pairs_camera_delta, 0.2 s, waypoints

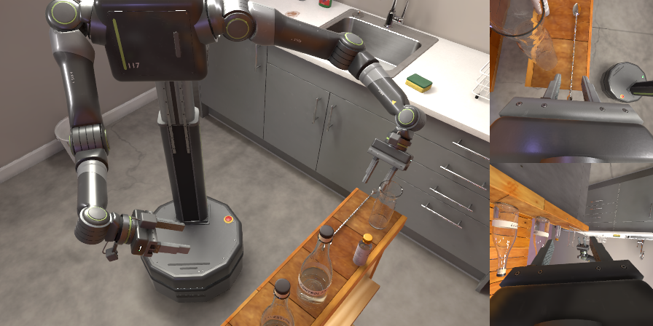R -154 182 985, 87 22 44, -28 -53 80, 70. L 374 60 1171, -40 88 27, -74 -48 47, 40. Camera 937, 0 -71 -71

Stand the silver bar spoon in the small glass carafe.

R: position x=+0 y=+0 z=+0 | L: position x=-1 y=+0 z=-1 rotation rx=+0.1 ry=+0.1 rz=-0.2
